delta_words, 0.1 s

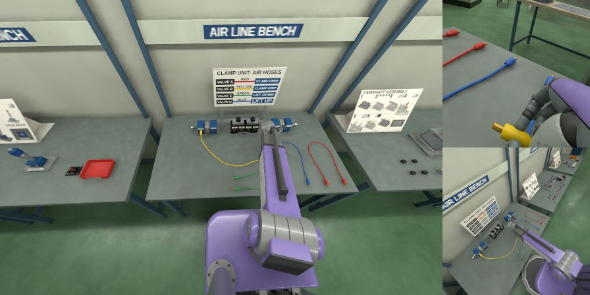R 400 820 506, 43 90 11, 25 0 -97, 0, tips 17 34 105, 19 57 103, 6 33 80, -8 30 72, -16 31 63. Base. Camera 855, 0 82 57, 100 0 0

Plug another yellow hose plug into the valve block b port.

R left 35 up 30 away 20 ccw 11t505529476i506477478m501499496r500499496l500499496
